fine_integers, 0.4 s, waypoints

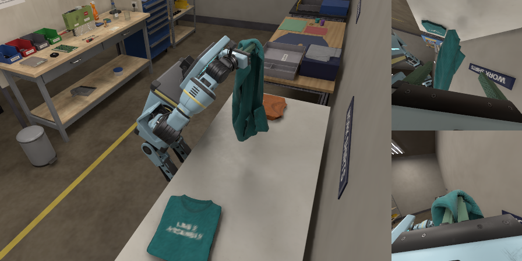R 475 -95 1558, 34 92 19, 94 -34 1, 6. L 392 315 1128, 33 -91 -27, 94 34 0, 110. Base. Camera 762 -1165 2013, -36 68 -64, 90 44 -3
47540,-9527,155820,-12926,-9145,-15725,622,39172,31492,112792,11103,15765,-8422,11000,0,0,0

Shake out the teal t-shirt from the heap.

47554,-5602,168790,-10213,-7249,-17089,664,39138,31606,112786,11181,15805,-8332,11000,-35,-2,1
